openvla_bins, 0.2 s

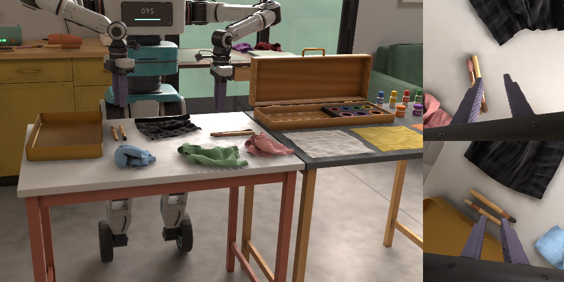R -333 -141 1773, -3 94 35, 69 27 -67, 27. L 31 -126 1849, -3 94 34, -28 -34 90, 40. Base. Camera 618, 3 -94 -35

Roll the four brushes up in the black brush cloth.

137 122 142 127 155 138 60 110 114 143 128 128 128 79 128 128 128
